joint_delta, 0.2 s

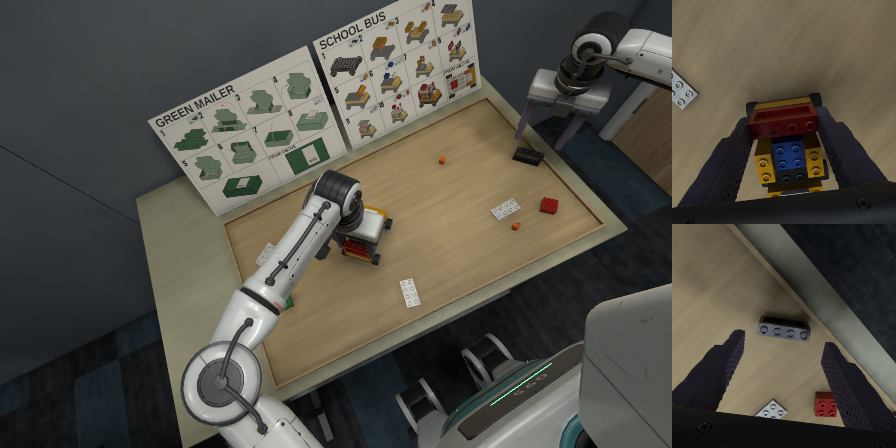R joints 112 64 -111 84 -80 90 76, 486 -435 103, 0 0 -100, -85 -53 0, 78. L joints 108 16 -108 81 109 -80 8, 503 60 93, 1 -1 -100, 79 62 0, 63. Torso joints 283. Base. Camera 240 125 811, 42 -7 -90, -50 -85 -17

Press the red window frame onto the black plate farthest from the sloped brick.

R465504494506488462502500 L492498494499496504499490 B500500500
